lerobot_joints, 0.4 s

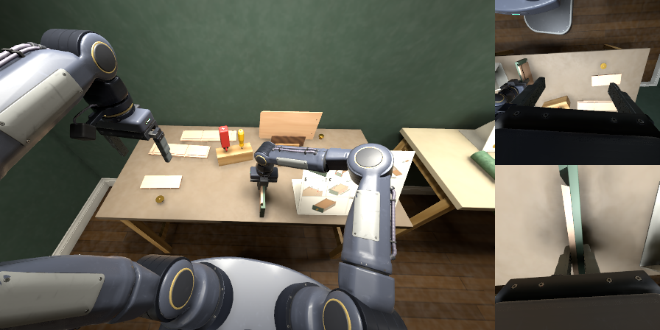R joints 1 72 42 82 -68 66 -121, 497 23 872, 0 0 -100, 14 -99 0, 19. L joints 2 -11 3 95 -20 95 -1, 311 320 1242, 0 0 -100, 0 100 0, 110. Torso joints 574. Base. Camera 48 14 1582, 62 11 -78, 17 -99 0
{"right_j1.pos": 0.7, "right_j2.pos": 72.2, "right_j3.pos": 41.8, "right_j4.pos": 82.3, "right_j5.pos": -68.5, "right_j6.pos": 66.4, "right_j7.pos": -121.0, "right_grip.pos": 17, "left_j1.pos": 2.2, "left_j2.pos": -10.6, "left_j3.pos": 2.9, "left_j4.pos": 95.3, "left_j5.pos": -19.6, "left_j6.pos": 95.2, "left_j7.pos": -1.1, "left_grip.pos": 100, "t1.pos": 573.7, "forward.pos": 0.0, "left.pos": 0.0, "turn_left.pos": 0.0}

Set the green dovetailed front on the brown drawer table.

{"right_j1.pos": 0.7, "right_j2.pos": 72.2, "right_j3.pos": 41.8, "right_j4.pos": 82.3, "right_j5.pos": -68.5, "right_j6.pos": 66.5, "right_j7.pos": -121.2, "right_grip.pos": 41, "left_j1.pos": 2.2, "left_j2.pos": -10.6, "left_j3.pos": 2.9, "left_j4.pos": 95.3, "left_j5.pos": -19.6, "left_j6.pos": 95.2, "left_j7.pos": -1.1, "left_grip.pos": 100, "t1.pos": 573.7, "forward.pos": 0.0, "left.pos": 0.0, "turn_left.pos": 0.0}
